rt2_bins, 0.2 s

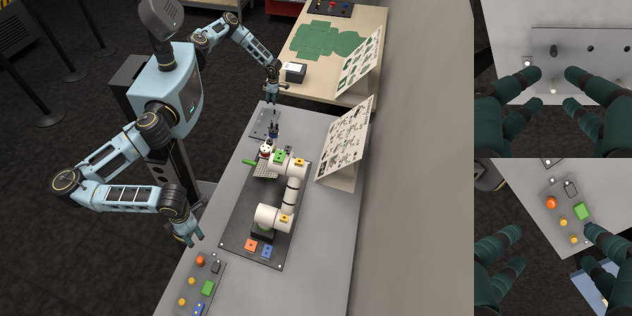R 220 -459 1075, 0 0 -100, 76 -64 0, 58, tips 18 -37 131, 19 37 131, -19 37 131, -19 -37 131. L 375 463 855, 0 0 -100, -16 -99 0, 21, tips 19 18 131, 19 -19 131, -19 -18 131, -19 18 131. Base. Camera 486 -736 1896, -17 58 -80, 98 21 -6

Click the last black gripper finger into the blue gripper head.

0 128 128 128 128 128 128 122 128 128 128 128 128 128 128 128 128 128 128 128 129 127 105 128 128 128 209 128 128 128 128 128 128 128 128 128 128 128 128 128 128 128
